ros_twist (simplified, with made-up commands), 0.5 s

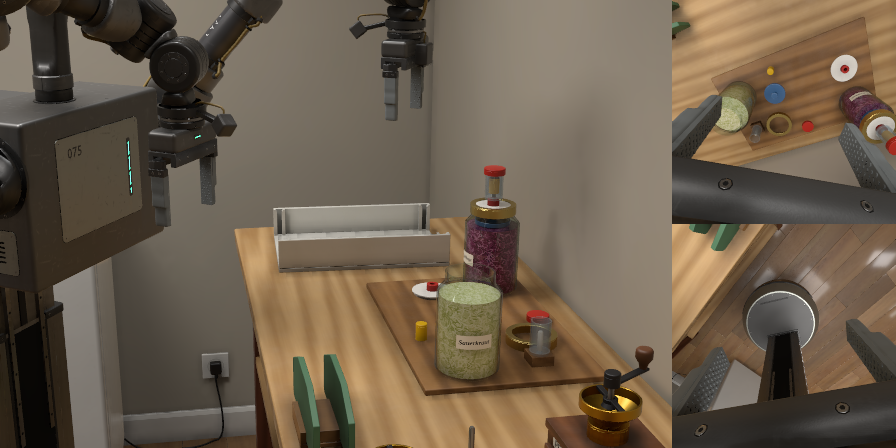R 371 -110 346, 0 0 -100, 0 -100 0, 110. L 545 324 430, 0 0 -100, 0 100 0, 110. Base. Camera 1156 -1298 764, -40 87 -30, 91 42 0

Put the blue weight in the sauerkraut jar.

right_twist: {linear: {x: 0.001, y: -0.001, z: 0.000}, angular: {x: 0.00, y: 0.00, z: 0.00}}
right_gripper: {position: 0.110}
left_twist: {linear: {x: 0.001, y: 0.002, z: 0.000}, angular: {x: 0.00, y: 0.00, z: 0.00}}
left_gripper: {position: 0.110}
cmd_vel: {linear: {x: 0.134, y: -0.010}, angular: {z: -0.296}}
